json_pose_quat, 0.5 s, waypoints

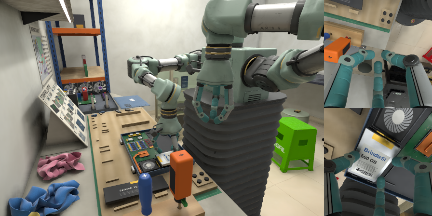R 379 94 59, 0 3 -100, -1 -100 -3, 63, tips 0 -47 147, 27 23 145, -27 23 145. L 347 293 277, 0 0 -100, -72 -70 0, 16, tips 0 16 147, 14 -8 147, -14 -8 147. Base. Camera 651 672 467, -37 -87 -33, -92 39 0
{"right": {"position": [0.379, 0.094, 0.059], "rotation": [0.016, -1.000, 0.005, 0.001], "gripper": 0.063, "thumb": [0.000, -0.047, 0.147], "index": [0.027, 0.023, 0.145], "middle": [-0.027, 0.023, 0.145]}, "left": {"position": [0.347, 0.293, 0.277], "rotation": [0.000, 0.921, -0.389, -0.001], "gripper": 0.016, "thumb": [0.000, 0.016, 0.147], "index": [0.014, -0.008, 0.147], "middle": [-0.014, -0.008, 0.147]}, "base": [0.000, 0.000, 0.000]}

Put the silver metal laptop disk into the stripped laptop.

{"right": {"position": [0.379, 0.090, 0.051], "rotation": [0.011, -1.000, 0.005, 0.002], "gripper": 0.049, "thumb": [0.000, -0.031, 0.144], "index": [0.022, 0.013, 0.143], "middle": [-0.022, 0.013, 0.143]}, "left": {"index": [0.013, -0.008, 0.146], "middle": [-0.014, -0.008, 0.146]}}
